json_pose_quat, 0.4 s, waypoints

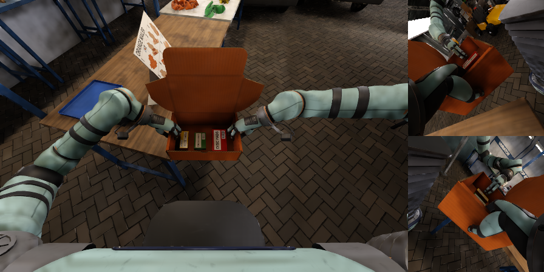R 402 -124 894, 0 15 -99, 1 99 15, 3, tips 13 33 104, 18 48 106, 3 50 104. L 404 114 896, 0 -13 -99, 2 99 -13, 3, tips 13 -33 104, 17 -48 105, 2 -49 104. Base. Head 0 50. Camera 142 -5 1335, 52 0 -86, 0 -100 0
{"right": {"position": [0.402, -0.124, 0.894], "rotation": [0.000, -0.007, -0.997, -0.073], "gripper": 0.003, "thumb": [0.013, 0.033, 0.104], "index": [0.018, 0.048, 0.106], "middle": [0.003, 0.050, 0.104]}, "left": {"position": [0.404, 0.114, 0.896], "rotation": [0.001, 0.008, 0.998, -0.066], "gripper": 0.003, "thumb": [0.013, -0.033, 0.104], "index": [0.017, -0.048, 0.105], "middle": [0.002, -0.049, 0.104]}, "base": [0.000, 0.000, 0.000], "head": [-0.001, 0.881]}

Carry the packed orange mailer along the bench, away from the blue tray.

{"right": {"position": [0.402, -0.122, 0.895], "rotation": [0.000, -0.006, -0.997, -0.072], "gripper": 0.000, "thumb": [0.018, 0.068, 0.083], "index": [0.016, 0.022, 0.091], "middle": [0.004, 0.039, 0.099]}, "left": {"position": [0.404, 0.116, 0.896], "rotation": [0.001, 0.008, 0.998, -0.067], "gripper": 0.000, "thumb": [0.018, -0.065, 0.084], "index": [0.016, -0.025, 0.092], "middle": [0.004, -0.038, 0.099]}, "base": [0.002, -0.061, 0.060]}
